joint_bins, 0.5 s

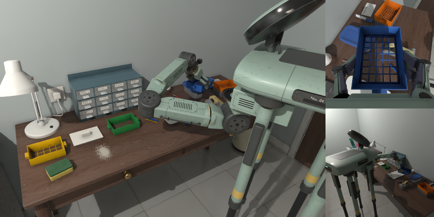R joints -35 93 70 125 74 65 2, 548 -323 171, -5 -64 -77, -100 7 1, 105. Torso joints 571. Base. Camera 22 849 770, 47 -71 -53, -82 -57 3

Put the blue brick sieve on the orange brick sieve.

202 134 141 74 123 129 158 206 128 128 128 128
